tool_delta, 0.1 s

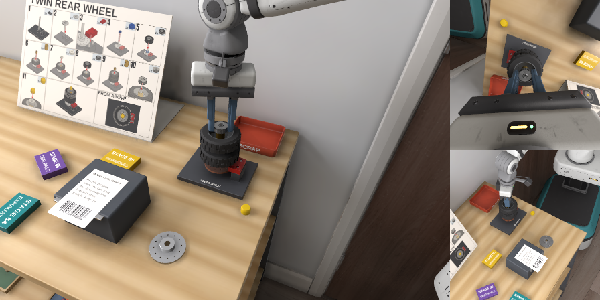R 8 357 515, 0 100 0, -100 0 -3, 26. Camera 492, 3 63 77, 100 -4 0

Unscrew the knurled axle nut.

R500500500500500444474
